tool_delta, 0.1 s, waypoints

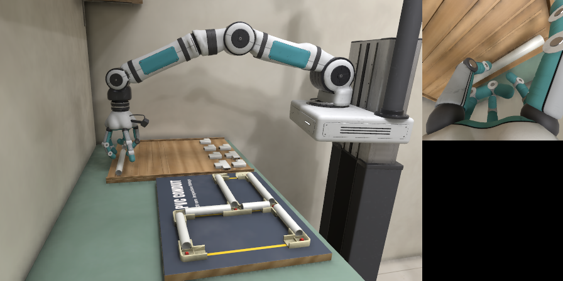R -298 333 950, 0 100 0, -98 0 -21, 44, tips 0 -16 147, 111 -36 130, 22 30 147, -22 30 146, 20 6 93. Base. Camera 387, 1 28 96, 100 -3 0

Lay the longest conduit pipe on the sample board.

R500500510500500499501t500500500i501500499m500500500r500500500l500500500 B501500500
